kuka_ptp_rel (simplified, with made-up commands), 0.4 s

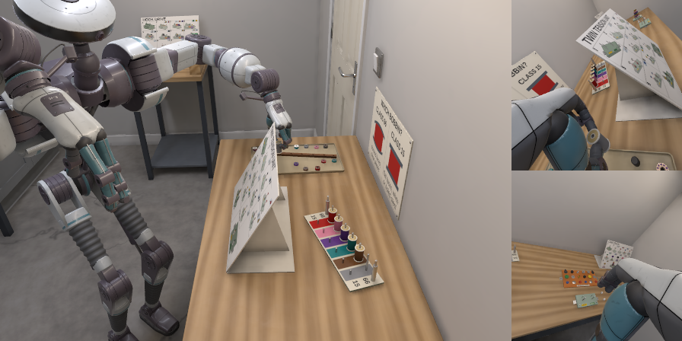R joints 113 60 -44 119 -104 105 -131, 636 -292 1270, 0 0 -100, 100 0 0, 119, tips 21 -14 152, 30 130 154, 6 130 155. L joints 131 119 -111 131 84 -46 -8, 431 511 914, 5 -2 -100, -94 34 -6, 10, tips 24 -36 133, 26 -78 135, 9 -55 82. Torso joints 419. Base. Camera 1231 -547 1643, -56 64 -53, 77 64 -4

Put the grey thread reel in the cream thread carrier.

L: PTP_REL {A1 2.16, A2 -11.28, A3 2.04, A4 -2.95, A5 -7.18, A6 -2.77, A7 17.91}
L: GRIP(0.0)
L: SET_middle({middle_x 0.0, middle_y -1.1, middle_z -1.3})
